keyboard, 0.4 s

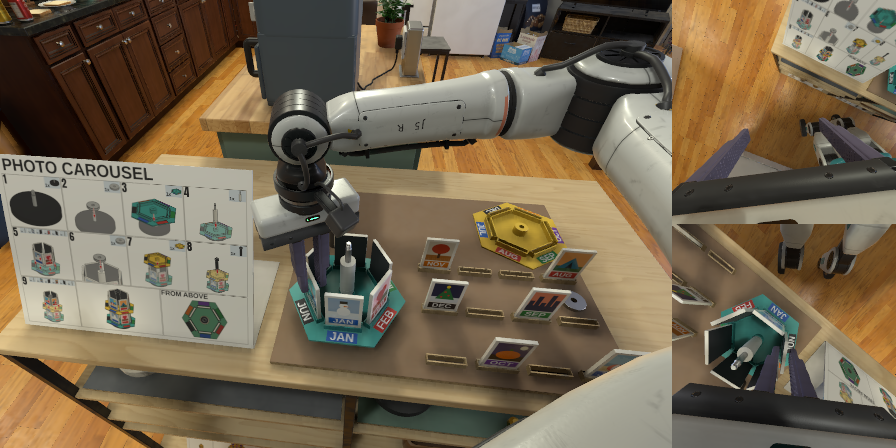R -38 425 315, 0 100 0, -92 0 -39, 18. L -472 173 58, 0 100 0, 90 0 44, 128. Base. Head -26 44. Camera 1348, 0 69 72, 100 0 0

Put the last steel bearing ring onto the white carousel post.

R> r18 x1
